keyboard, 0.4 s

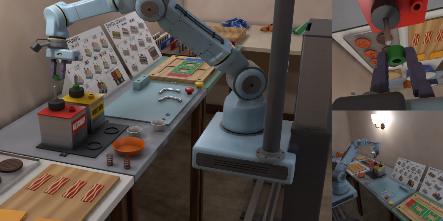R -375 450 1421, -10 95 -29, 94 -1 -34, 22. Base. Camera 688, 0 38 93, 100 1 0

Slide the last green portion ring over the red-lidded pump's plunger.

> a9 f8 s6 x22
